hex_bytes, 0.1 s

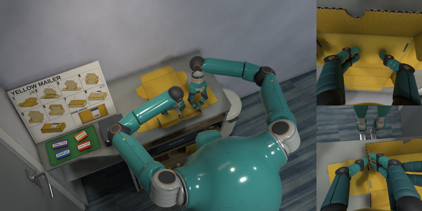R 143 1435 770, 5 91 -42, -94 -11 -33, 0, tips 0 -8 144, 12 5 145, -12 6 146. L 19 1461 757, -5 98 17, -92 3 -39, 45, tips 0 32 145, 12 -30 146, -12 -31 146. Base. Camera 2332, -3 88 47, 100 4 0

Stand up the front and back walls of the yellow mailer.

7A87FD7F07FE895817FFF800800800800800800800800800800800800800800800919800800800800800800800800800800800800
